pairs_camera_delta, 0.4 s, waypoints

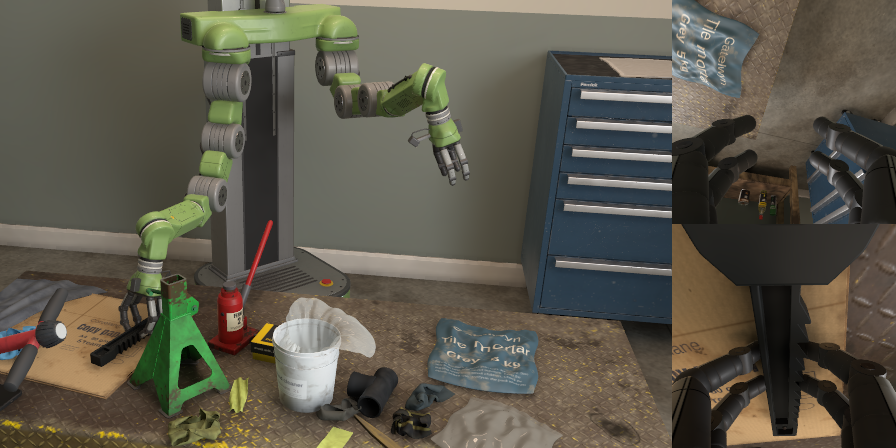R -487 262 1893, -17 98 12, 87 21 -45, 26, tips 19 -23 145, 18 19 145, -18 20 146, -18 -23 146. L 305 -131 1954, 31 85 42, -17 -39 91, 51, tips 18 34 147, 18 -34 147, -18 -34 147, -18 34 147. Camera 1008, 2 -92 -38

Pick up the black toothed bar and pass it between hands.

R: position x=+27 y=-123 z=-22 rotation rx=+0.5 ry=-4.1 rz=+0.5 grip=-15 thumb thumb_x=+0 thumb_y=+28 thumb_z=-13 index index_x=+0 index_y=-33 index_z=-18 middle middle_x=+0 middle_y=-37 middle_z=-21 ring ring_x=+0 ring_y=+40 ring_z=-21 | L: position x=+0 y=-1 z=+0 rotation rx=-0.1 ry=+0.0 rz=+0.0 grip=+1 thumb thumb_x=+0 thumb_y=+0 thumb_z=+0 index index_x=+0 index_y=+0 index_z=+0 middle middle_x=+0 middle_y=+0 middle_z=+0 ring ring_x=+0 ring_y=+0 ring_z=+0
